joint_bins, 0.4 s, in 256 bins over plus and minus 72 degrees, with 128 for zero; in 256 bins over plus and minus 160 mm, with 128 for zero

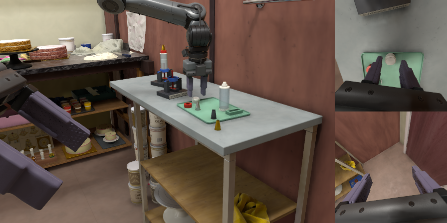R joints -42 86 -69 139 81 -21 -137, 168 -394 203, 72 -12 -68, -15 -99 2, 94. L joints 40 30 -44 54 -74 -48 4, 523 332 46, 0 12 -99, 100 4 0, 41. Torso joints 607. Base. Camera 227 -653 330, 17 93 -33, 98 -20 -4

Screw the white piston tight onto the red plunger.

128 128 128 128 128 128 128 255 130 122 127 116 133 122 138 112 128 128 128 128
